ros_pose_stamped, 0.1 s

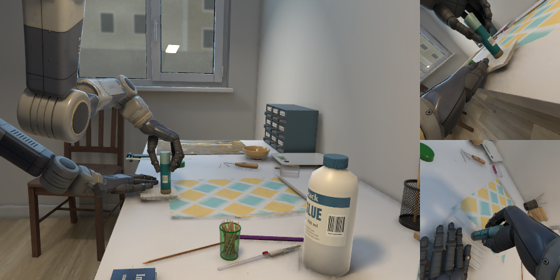R 449 -41 816, -9 -16 -98, 87 -50 0, 21, tips 16 28 124, 21 63 126, 4 64 125, -13 58 122, -28 59 109. L 386 25 698, 44 -2 -90, -90 3 -44, 26, tips 51 -105 74, 26 -141 100, 5 -151 103, -18 -144 98, -40 -125 83. Camera -161 -682 1071, 77 61 -20, 63 -78 2
right_pose: {position: {x: 0.4487, y: -0.0409, z: 0.8165}, orientation: {x: 0.862, y: 0.499, z: -0.077, w: 0.046}}
right_gripper: {position: 0.0207}
right_thumb: {thumb_x: 0.0160, thumb_y: 0.0280, thumb_z: 0.1243}
right_index: {index_x: 0.0210, index_y: 0.0634, index_z: 0.1259}
right_middle: {middle_x: 0.0044, middle_y: 0.0641, middle_z: 0.1251}
right_ring: {ring_x: -0.0125, ring_y: 0.0580, ring_z: 0.1218}
right_little: {little_x: -0.0276, little_y: 0.0593, little_z: 0.1092}
left_pose: {position: {x: 0.3858, y: 0.0254, z: 0.6975}, orientation: {x: -0.678, y: 0.700, z: -0.162, w: 0.156}}
left_gripper: {position: 0.0263}
left_thumb: {thumb_x: 0.0513, thumb_y: -0.1049, thumb_z: 0.0744}
left_index: {index_x: 0.0265, index_y: -0.1414, index_z: 0.0997}
left_middle: {middle_x: 0.0050, middle_y: -0.1510, middle_z: 0.1033}
left_ring: {ring_x: -0.0180, ring_y: -0.1438, ring_z: 0.0983}
left_little: {little_x: -0.0398, little_y: -0.1247, little_z: 0.0833}

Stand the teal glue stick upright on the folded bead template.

right_pose: {position: {x: 0.4486, y: -0.0411, z: 0.8168}, orientation: {x: 0.862, y: 0.499, z: -0.077, w: 0.046}}
right_gripper: {position: 0.0059}
right_thumb: {thumb_x: 0.0194, thumb_y: 0.0502, thumb_z: 0.1173}
right_index: {index_x: 0.0202, index_y: 0.0488, index_z: 0.1212}
right_middle: {middle_x: 0.0047, middle_y: 0.0564, middle_z: 0.1222}
right_ring: {ring_x: -0.0125, ring_y: 0.0579, ring_z: 0.1218}
right_little: {little_x: -0.0274, little_y: 0.0600, little_z: 0.1092}
left_pose: {position: {x: 0.3939, y: 0.0421, z: 0.7149}, orientation: {x: -0.678, y: 0.700, z: -0.161, w: 0.156}}
left_gripper: {position: 0.0274}
left_thumb: {thumb_x: 0.0549, thumb_y: -0.1039, thumb_z: 0.0744}
left_index: {index_x: 0.0265, index_y: -0.1435, index_z: 0.0966}
left_middle: {middle_x: 0.0046, middle_y: -0.1524, middle_z: 0.1028}
left_ring: {ring_x: -0.0180, ring_y: -0.1449, ring_z: 0.0972}
left_little: {little_x: -0.0398, little_y: -0.1239, little_z: 0.0836}
